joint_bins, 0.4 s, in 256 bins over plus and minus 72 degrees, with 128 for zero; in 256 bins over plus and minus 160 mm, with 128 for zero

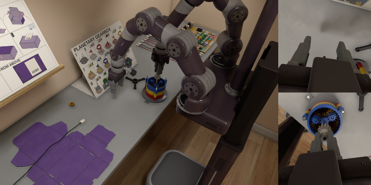R joints -32 10 34 108 0 29 -28, 332 -19 168, -1 0 -100, 86 -51 -1, 15. L joints -6 41 24 87 0 28 9, 484 144 80, 1 0 -100, 6 -100 0, 61. Torso joints 795. Base. Camera -106 932 948, 37 -64 -67, -83 -55 7

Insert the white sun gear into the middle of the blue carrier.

128 130 130 127 129 124 128 22 128 128 128 128 128 128 128 164 128 128 128 128
